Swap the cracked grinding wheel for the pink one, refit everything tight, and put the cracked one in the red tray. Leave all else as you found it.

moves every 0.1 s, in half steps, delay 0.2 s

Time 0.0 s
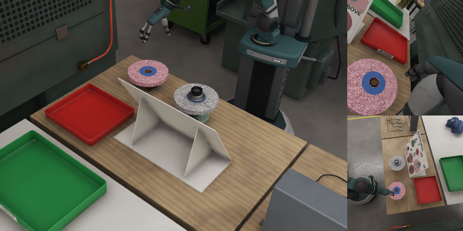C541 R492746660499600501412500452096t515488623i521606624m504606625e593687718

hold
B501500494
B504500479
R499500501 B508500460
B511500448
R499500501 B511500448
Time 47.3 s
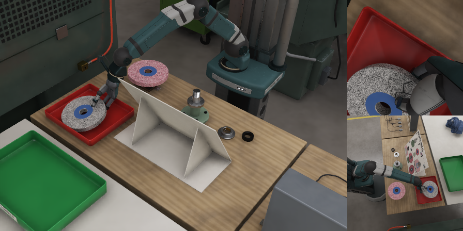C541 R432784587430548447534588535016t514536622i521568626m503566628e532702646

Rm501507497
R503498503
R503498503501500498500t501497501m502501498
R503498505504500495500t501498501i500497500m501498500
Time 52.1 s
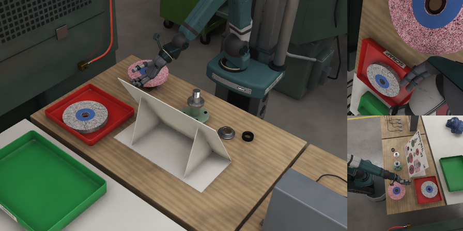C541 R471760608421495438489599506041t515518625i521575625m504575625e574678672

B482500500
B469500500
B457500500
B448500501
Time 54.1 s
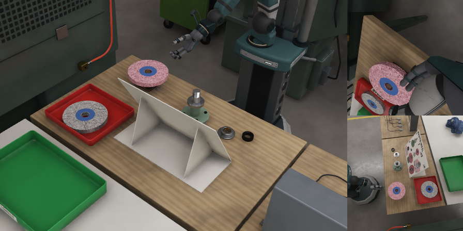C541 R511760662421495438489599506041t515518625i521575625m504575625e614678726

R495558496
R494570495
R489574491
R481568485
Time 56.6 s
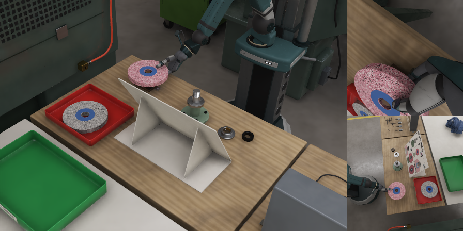C541 R495781651422496438489599507017t516531625i521564626m504562626e588688710

Rt503527489i499480493
Rm500491496
Rt502526489
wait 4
R502498501
R503498503
hold
hold
hold
R502492501494500508500
R502486501490500515500
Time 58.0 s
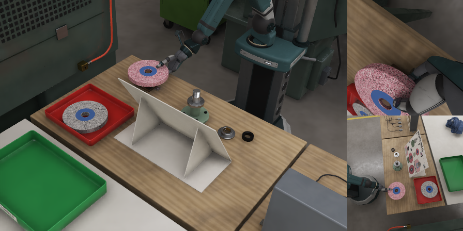C541 R495781651422496438489599507014t516533624i521563626m504561625e589688710

R500482500489500520500
R501478498488500521500
R501478498486500520500
R501476498488500518500
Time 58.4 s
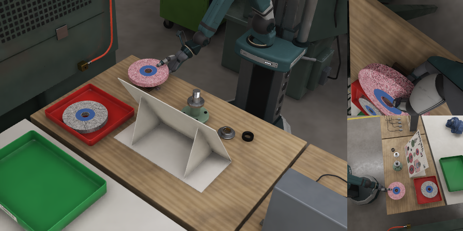C541 R495779651423485438480598501015t516533624i521563626m504562625e588688709

R500466500491500514500
R501450498
R506420492496498505500
R515406481496496505500
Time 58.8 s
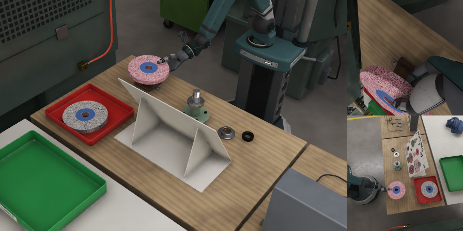C541 R495774651424475440472596496015t515533624i521563626m504562625e589687710

R532412464497490503500
R549434447499486502500
R562460434497482503500
R568482426497480503500
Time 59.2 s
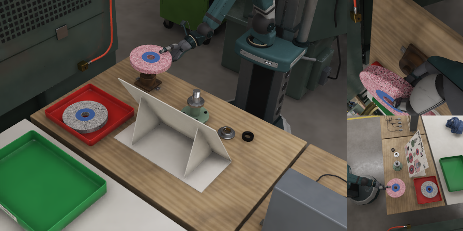C541 R498759647426475437472596495015t515533624i521563626m504563625e598683715

R570496423497480503500
R570498423497480503500
R570500423497480503500
R570502423497480503500
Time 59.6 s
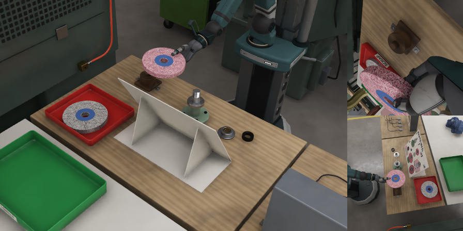C541 R511755633435475428473596491015t515533624i521563626m504563625e604681715

R570502420497480503500
R570500420497480503500
R566500425497480503500
R562500434497482503500
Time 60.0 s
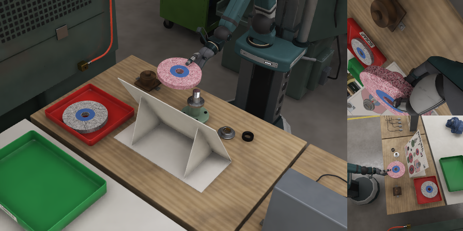C541 R526756618446476420475596488015t515533624i521563626m504563625e606682712

R547500448496488502500
R533496463496492502500
R519496480
R508496494497498503500
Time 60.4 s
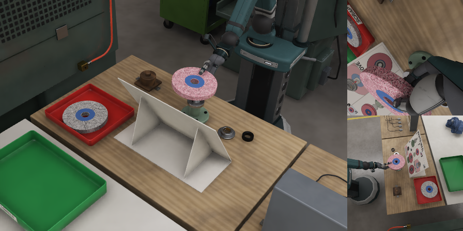C541 R539756603456475413476596485015t515533624i521563626m504563624e607683707

hold
R502496501496500502500
hold
R499498502
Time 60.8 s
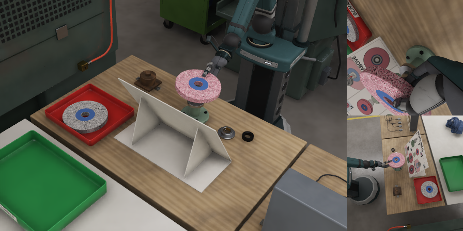C541 R540756602458476413476596485015t515533624i521563626m504563624e607683707

R496502505497502500500
R496508505
R497512503
R500514500
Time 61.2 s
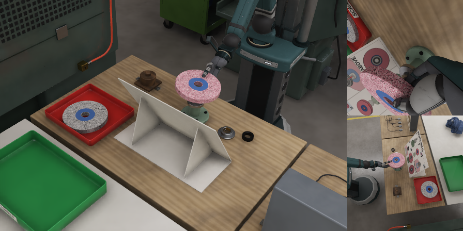C541 R540757602457476413477596485015t515533624i521563626m504563624e606683706

R500516500
R502518501
R502518501
R500516500
